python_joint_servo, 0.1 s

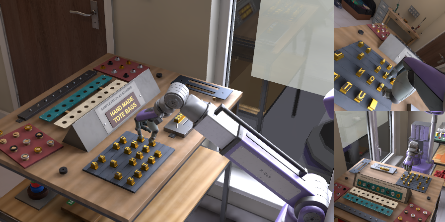R joints -17 125 102 -10 -89 14, 616 154 75, 0 0 -100, 100 0 0, 10, tips 15 27 121, 15 68 123, 7 36 87, -9 32 78, -18 32 70. Torso joints 289. Base. Camera -86 1203 1021, 42 -72 -55, -86 -51 1
arm.servo_j([-0.298, 2.188, 0.102, -0.180, -1.561, 0.242])
arm.gripper.move(0.010)
arm.move_thumb(0.015, 0.027, 0.121)
arm.move_index(0.015, 0.068, 0.123)
arm.move_middle(0.007, 0.036, 0.087)
arm.move_ring(-0.009, 0.032, 0.078)
arm.move_little(-0.018, 0.032, 0.070)
torso.move(0.289)
base.move(0.000, 0.000, 0.000)

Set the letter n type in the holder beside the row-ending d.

arm.servo_j([-0.392, 2.165, 0.115, -0.229, -1.557, 0.326])
arm.move_middle(0.007, 0.036, 0.086)
arm.move_ring(-0.009, 0.031, 0.078)
